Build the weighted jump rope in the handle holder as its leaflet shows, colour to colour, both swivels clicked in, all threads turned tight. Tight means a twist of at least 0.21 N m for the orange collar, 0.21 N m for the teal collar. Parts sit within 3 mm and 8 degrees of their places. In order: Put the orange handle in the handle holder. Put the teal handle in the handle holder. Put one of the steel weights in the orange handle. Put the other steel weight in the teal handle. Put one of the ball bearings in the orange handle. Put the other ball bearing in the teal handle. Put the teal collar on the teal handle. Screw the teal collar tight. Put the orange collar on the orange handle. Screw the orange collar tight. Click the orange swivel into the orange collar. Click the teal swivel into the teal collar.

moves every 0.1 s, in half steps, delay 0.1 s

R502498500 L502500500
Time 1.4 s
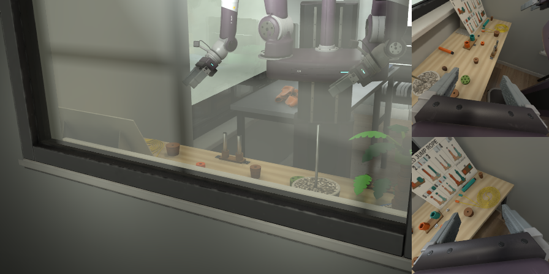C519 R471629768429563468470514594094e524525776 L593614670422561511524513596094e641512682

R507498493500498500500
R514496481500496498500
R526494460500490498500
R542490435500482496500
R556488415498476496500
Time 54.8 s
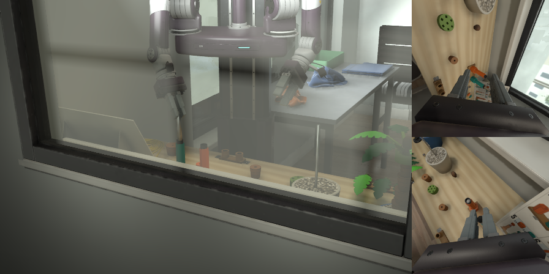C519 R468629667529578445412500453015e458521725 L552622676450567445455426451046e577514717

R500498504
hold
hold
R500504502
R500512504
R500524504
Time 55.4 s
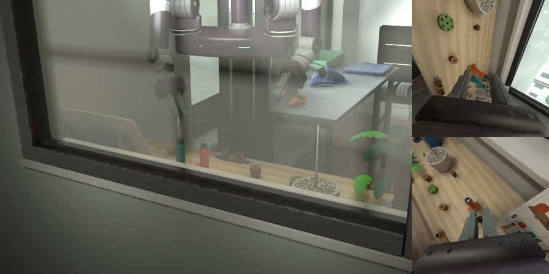C519 R468631667529578445412500453015e458522724 L552622676450567445455426451046e577514717

R500534504
R500544504
R499548506
R501546506
R501540506
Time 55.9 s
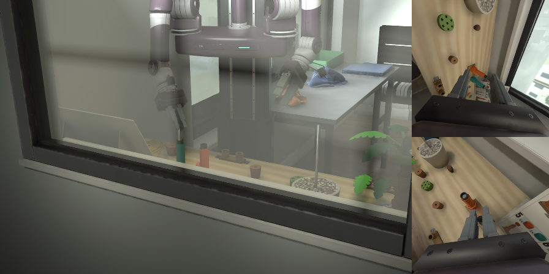C519 R468644667529578444412500453015e457533722 L552622676450567445455426451046e577514717

R501526506
R501516506500498500517
hold
R500500504
hold
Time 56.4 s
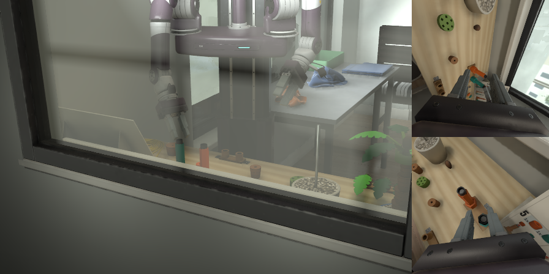C519 R468648667530578445412499452032e456538721 L552622676450567445455426451046e577514717

hold
hold
hold
R500494502
R500488504
R497480508
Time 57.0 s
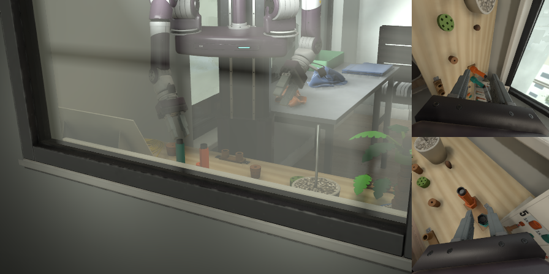C519 R468647668530578445412500452032e456537721 L552622676450567445455426451046e577514717

R495472508
R495468508
R497470510
R497478508
R499486506
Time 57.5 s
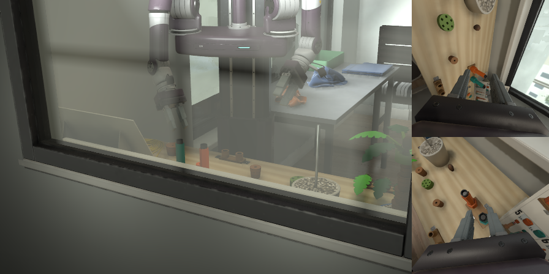C519 R467640669529578445412499452032e456530724 L552622676450567445455426451046e577514717

R500492502
R500496502
hold
hold
B500500499
B500503492
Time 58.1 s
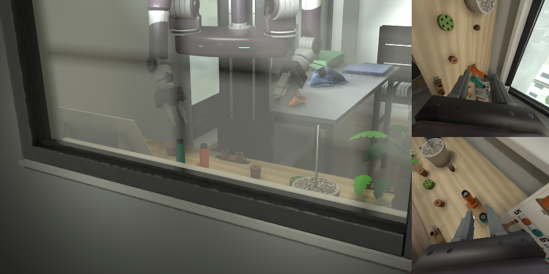C519 R467639669530578445412500452032e456529724 L552622676449567445455426451046e577514717

B500508479
B500513465
B501517452
B501521441
B501523434
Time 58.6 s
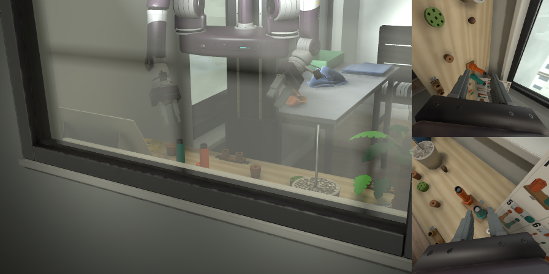C519 R459639676521578441406500466032e456529731 L543622670442567453448426458046e574514706

B502524430
B502525430
B501524434
B501521440
B501518449
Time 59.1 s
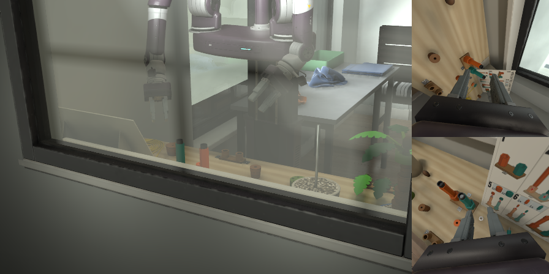C519 R448639689505578437400500491032e459529744 L528622662432567470439426473046e567514689

B501514461
B500509475
hold
hold
hold
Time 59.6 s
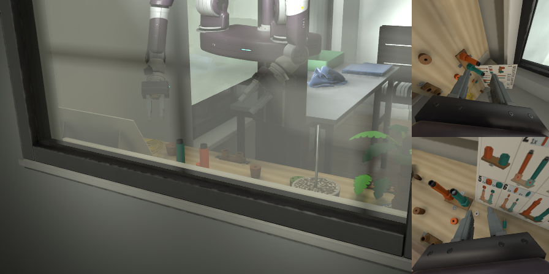C519 R444639694500578437400500499032e460529747 L522622660430567476437426478046e563514684

hold
hold
hold
L515502491500498496490e505496492
L528506482501494492500
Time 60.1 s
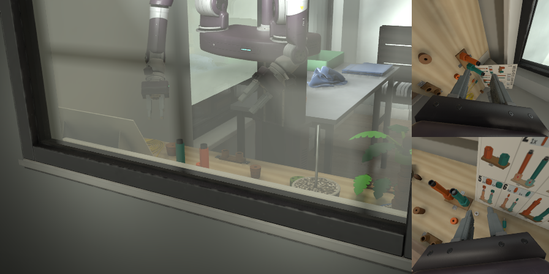C519 R444639694500578437400500499032e460529747 L523622660431568475436426477036e564514684

L549514466503488486500
L571522452504484478500
L588530438504484472500
L599540429505482468500
L603546427507482464500
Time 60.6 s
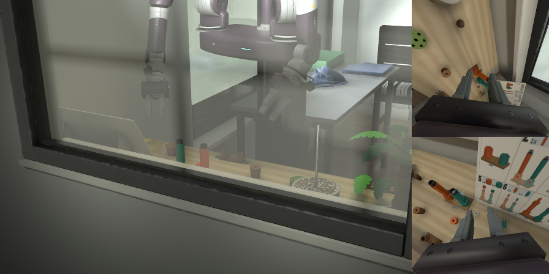C519 R444639694500578437400500499032e460529747 L543630645449581470427441465036e570515678

L603548429507484463500
L601550431505484462500
L601552431503482462500e514536451
L600552433501482462500e512540453
L600554433502484460500
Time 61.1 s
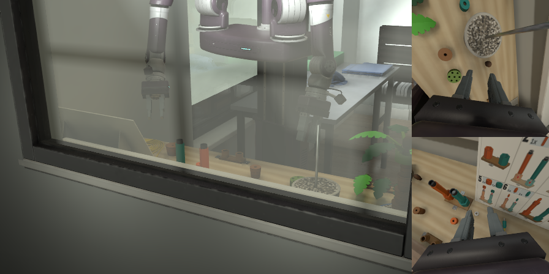C519 R444639694500578437400500499032e460529747 L571645626483594470418470451036e576524664

L600554433500482460500
L600550433496482459500
L594548434491482461500
L590548436485480463500
L582544441479482464500
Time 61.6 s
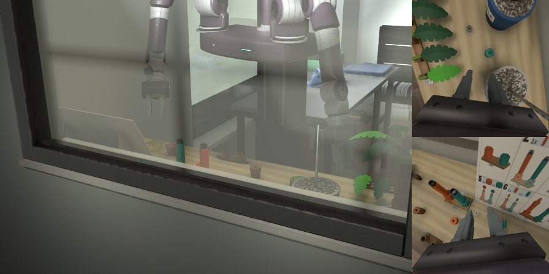C519 R445639694500578437400500499032e460529747 L598661608521592467421496438036e577548662

L573536446477484466500
L565532452474488472500
L558532457474490478500
L551528464479494484500
L541524470485498489500
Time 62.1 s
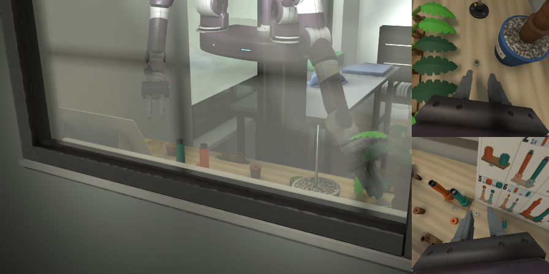C519 R445639694500578437400500499032e460529747 L616671595544578455428501431036e577574665

L528518478491498493500
L517512489e509518487
L506504497
hold
hold
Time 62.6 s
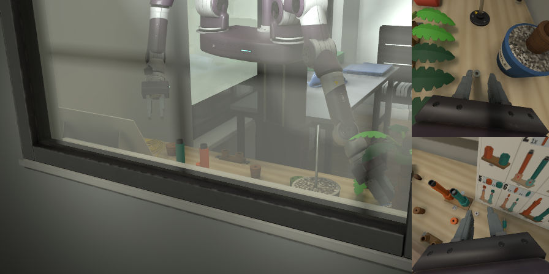C519 R445639694500578437400500499032e460529748 L620675591547574452429500430036e579580663

hold
hold
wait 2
L498496504
hold
hold
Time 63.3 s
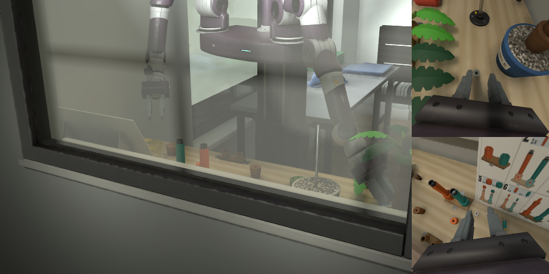C519 R445639694500578437400500499032e460529748 L620675591547574452429500430036e579579663

hold
L506504501
L512514499
L518526498
L523532494
L521530492
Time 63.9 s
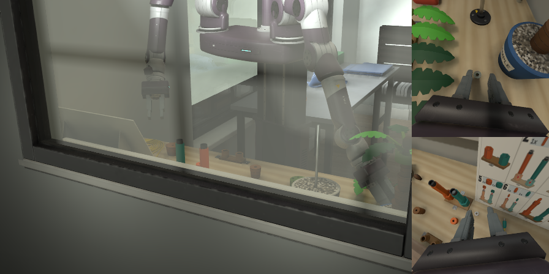C519 R445639694500578437400500499032e460529748 L623679590547574453429500430036e581586662

L517524491
L511516493
L506508497
L504502498
L502498500498500502480
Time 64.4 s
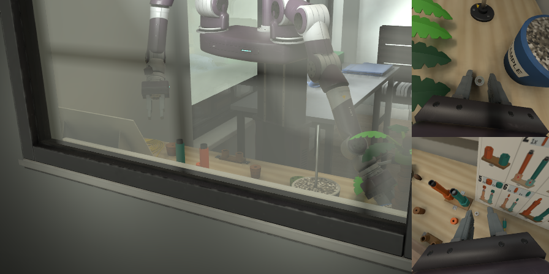C519 R445639694500578437400500499032e460529748 L627685588547574453429500430036e583591660

hold
hold
L500498504
L498496504500500500493
L495492508500500500504e503474484
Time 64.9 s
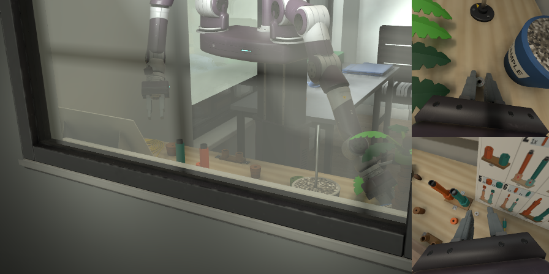C519 R445639694500578437400500499032e460529748 L626685588546575452429499430020e583591660

L491486513500498502500
L482478522499488508500
L473472534499478514500
L462470549496466522500
L455470558496454528500
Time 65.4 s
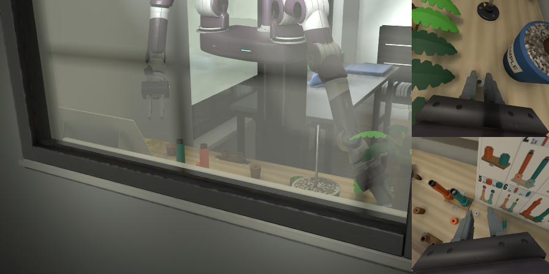C519 R445639694500578437400500499032e460529747 L620680595546578457441490420020e581578659

L452472562497446532500
L450476564499442532500
L450478566499440530500
L448478566499438530500
L446478563499438528500
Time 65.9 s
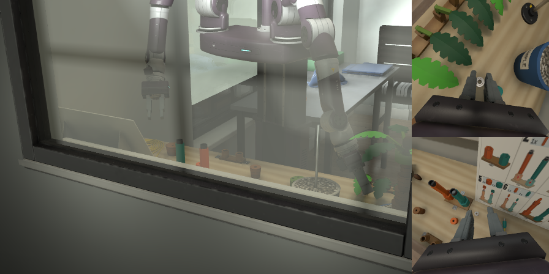C519 R445639694500578437400500499032e460529747 L606673611539589477496477403020e576561658

L444478563500438526500
L440478563502438524500
L439480559502436524500
L437480555504436524500
L433480552504436522500
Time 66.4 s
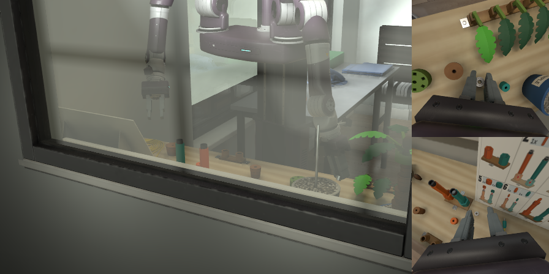C519 R445639694500578437400500499032e460529747 L590667626526596497556482419020e571548656

L429480550506436521500
L428480546506436521500
L426480542508436521500
L424480539510436521500
L422482537510436519500
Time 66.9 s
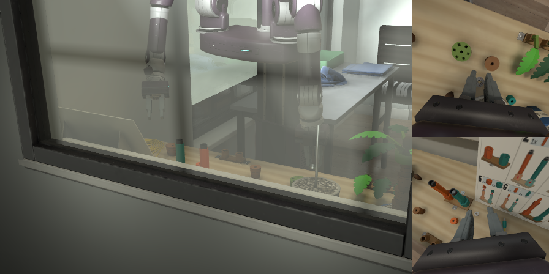C519 R445639694500578437400500499032e460529747 L570662637506599513594498466020e565539653

L421482533510436519500
L419480529512436521500
L419480527514436521500
L419480525514436521500
L418478523516436520500
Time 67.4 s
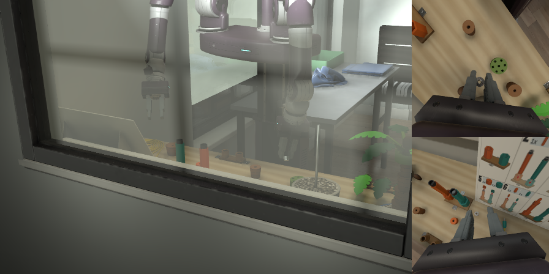C519 R445639694500578437400500499032e460529747 L548658645480596520595514527020e560536655

L418478523518438520500
L418478523520440520500
L418478523520438520500
L416478523522438520500
L411476524522438520500
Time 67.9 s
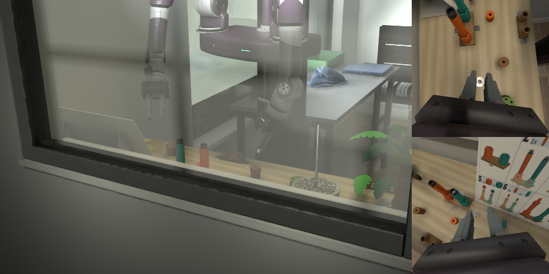C519 R445639694500578437400500499032e460529747 L526652650454587518561516578020e555535659

L409476526522440518500
L409476526522442518500
L409474526522446518500
L419476525517458516500
L434480522511468511500
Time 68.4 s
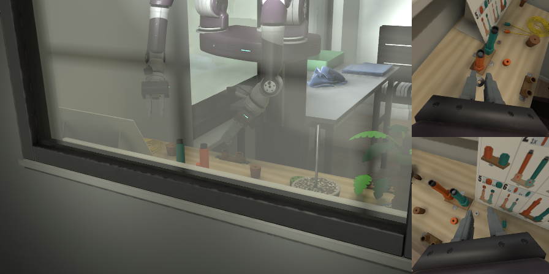C519 R444639694500578437400500499032e460529747 L501647657436577506513503599020e544534667

L454486516505480507500
L473490510502492504500
L490494505502498504500
hold
hold
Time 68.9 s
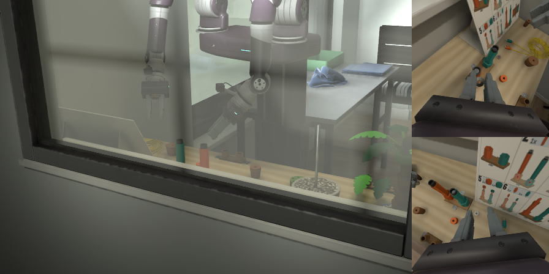C519 R444639694500578437400500499032e460529747 L494645659433574503504500600020e540534670

hold
hold
L492500501
L482502498
L472502496498500498500
L466504495
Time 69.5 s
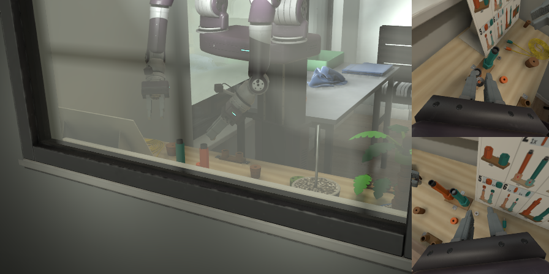C519 R444639694500578437400500499032e460529747 L492645659433574503504500600020e537534671

L470506497
L480506498
L492508499
L500510500
L502510500
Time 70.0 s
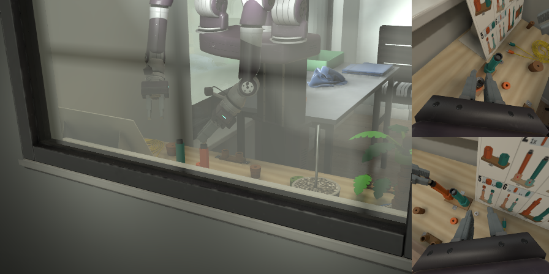C519 R444639694500578437400500499032e460529748 L486648657433575502504501600020e533537671

L502508502
L500506502
hold
L502502502
hold
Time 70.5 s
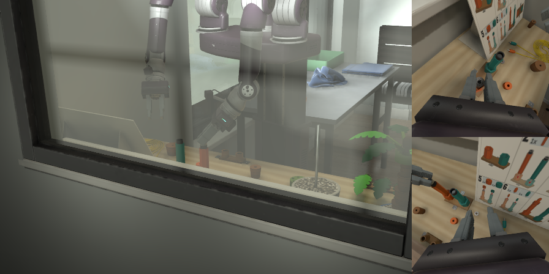C519 R444639694500578437400500499032e460529747 L486650657433574502504501600021e533539670

hold
L500498500
hold
hold
hold
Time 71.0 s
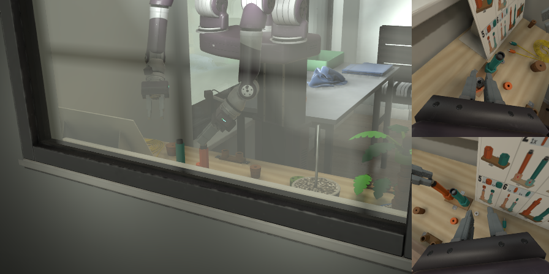C519 R444639694500578437400500499032e460529747 L485650657433574502504501600021e533539670

R508510501498498500514 L502498504500500500517
R514524497496496500500
R521546492494492497500 L504494502
R525568488492490497500 L508486501
R529586487488490499500 L516468501500496500500
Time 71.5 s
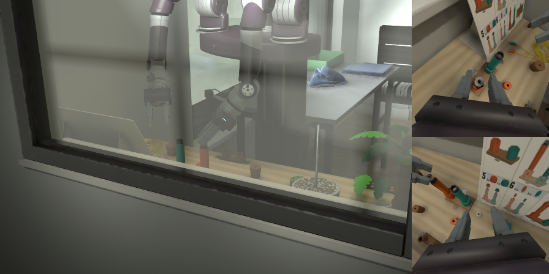C519 R448649692505575434400501494046e459540745 L486648657433575502504501600038e534538671

R531594487486488499500 L530452505502492502500
R527586490488490501500 L552438507501486506500
R523572494490494501500 L572430506501476508500
R516550497492498501500 L592430508501466508500
R508528501 L602436509501460508500
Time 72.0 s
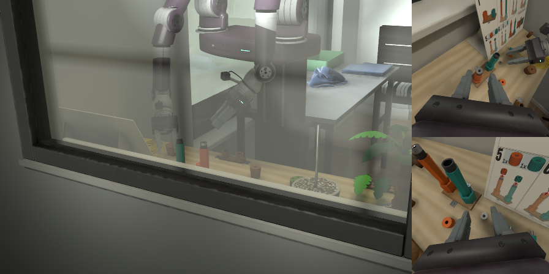C519 R455671688511568428401501486046e459565743 L502632658430571489485500599038e547522676

R504512502 L598448507499462508500
L584462505497468506500
L558476505498476504500
L536488503500486502500
L518496502500494500500
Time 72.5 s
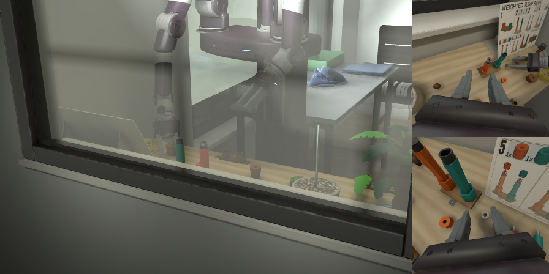C519 R455673688510568428401500486046e460566743 L522622660432567470459499591038e562514683

hold
hold
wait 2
L502498504
L504498504
hold
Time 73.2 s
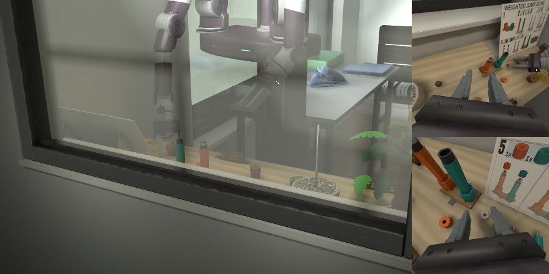C519 R455673688510568428401500486046e460566743 L523622660433567470459500591038e562514683

hold
hold
R498504496500498500500
R497512488
R495524484
R496530482
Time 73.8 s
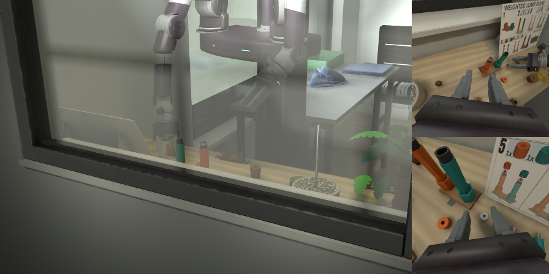C519 R454675686511568428401500485046e459570742 L523622660433567470459500591038e562514683

R497532486
R499530494
R500520500
R500512502
hold
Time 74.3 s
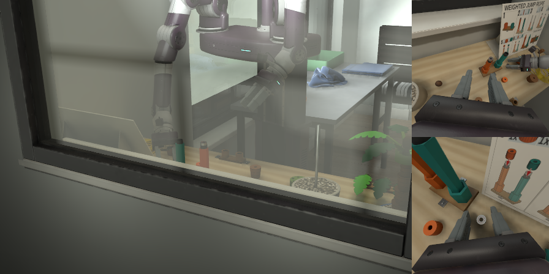C519 R454683683511568428401500485046e460578741 L523622660433567470459500591038e562514683

R500500502500500502470
hold
hold
hold
hold
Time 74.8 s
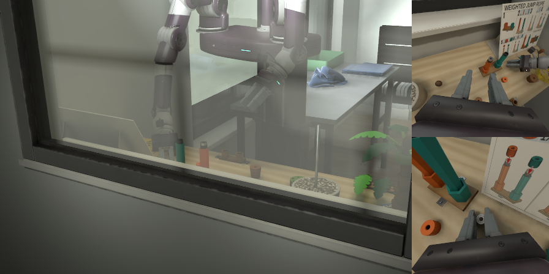C519 R454684683511568428401499485021e460578741 L523622660433567470459500591038e562514683

R502492502498500500493
R502482502498500500504
R504464500500498498500
R508444497502494498500
R514426495502492498500
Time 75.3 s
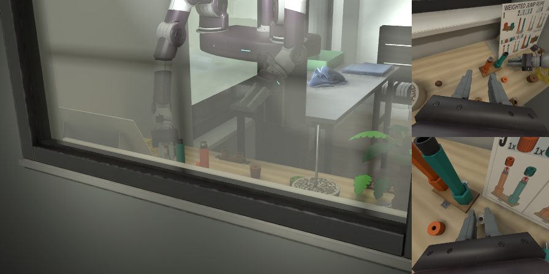C519 R454676683512568428401500484021e460570740 L523622660433567470459500591038e562514683

R519412492500490498500
R525404488500486498500
R527402484500484498500
R527412484498486498500
R525428488498488500500
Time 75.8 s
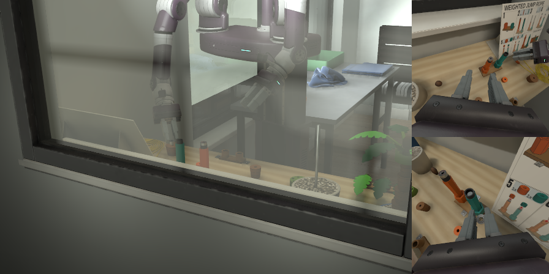C519 R461651679520569430404500473021e462547739 L523622660432567470459500591038e562514683

R519448492498490500500
R513468493
R506484497500498500500
hold
hold
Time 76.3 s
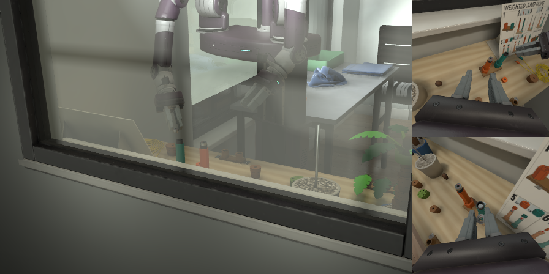C519 R463644678523568431405500469021e464540738 L523622660433567470459500591038e562514683

hold
hold
R505498494
R508498483
R511500471
R516502461498500500500
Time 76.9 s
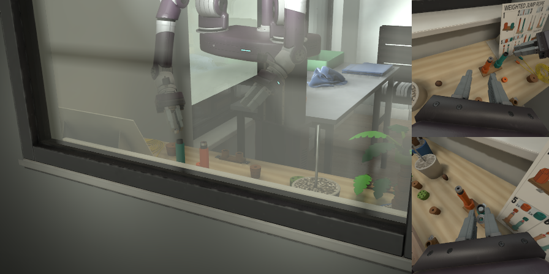C519 R465644674523568431405500469021e466541736 L523622660433567470459500591038e562514683

R513504463498500502500
R510506475
R505506486
R502508496
R500510502
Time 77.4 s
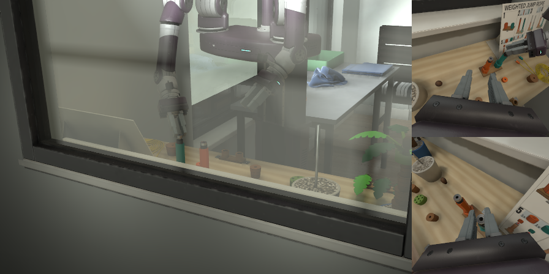C519 R467646667522568430405499469021e468544733 L523622660433567470459500591038e562514683

R500510504
R500506502
R502504502
R502502504
hold
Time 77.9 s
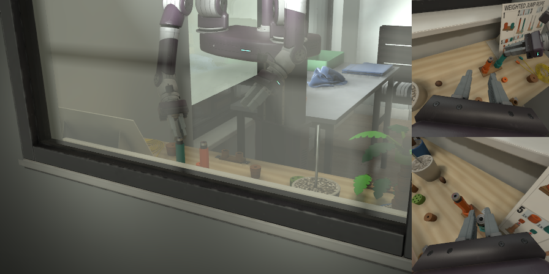C519 R467648667522568430405499469021e468546732 L523622660433567470459500591038e562514683

hold
hold
R500500502500500500517 L509492493500496500509e507494495
L524484482498490500500
R502494504 L543476466496480500500
R499482510 L561468449496474502500
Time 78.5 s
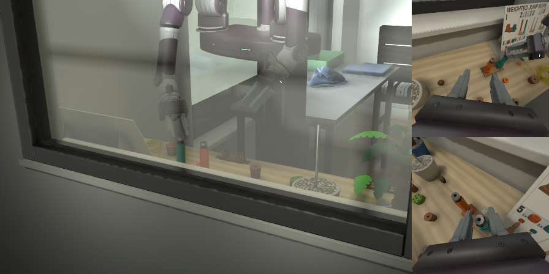C519 R467648667522568430405499469038e468546732 L526620657434567465454500589047e566511683

R496468522 L578466437494468501500
R491458537502502500500 L589468426492466499500
R483452561502504498500 L593476420492466497500
R475452582502506498500 L595486420494468497500
R467458601504510498500 L595500420494472499500
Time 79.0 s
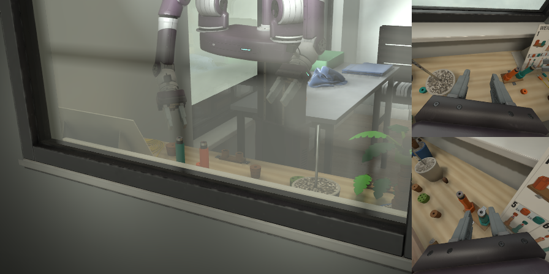C519 R464638678521569430404500471038e465533741 L550613637448564444430505571047e576508684

R464464613504512498500 L595514422496474500500
R463468619502516498500 L595528424498476498500
R461470621500522496500 L591540430500480498500
R459472621500526498500 L584554433500482500500
R459472621500530500500 L578568439502482500500
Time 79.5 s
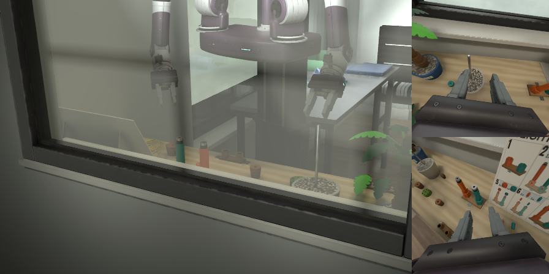C519 R453628709510569428401502488038e460520763 L575621616460563434417505555047e589520674

R459474619498534500500 L571580444502482500500
R458478615496534500500 L565588450502484500500
R461484603498528502500 L556594457504486500500
R468490584500522502500 L549596464504488500500
R479494556500514502500 L541596470504490500500
